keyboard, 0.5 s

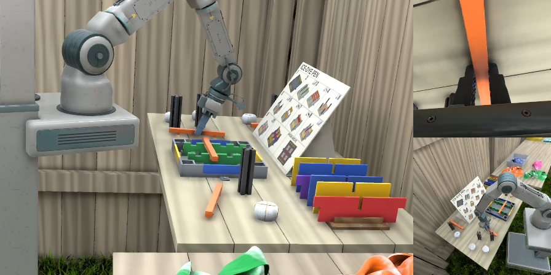R 17 525 1896, -38 92 0, 0 0 -100, 15. Base. Camera 544, 2 28 96, 100 -8 0

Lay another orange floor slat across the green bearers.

> a1 r50 s46 e13 x15
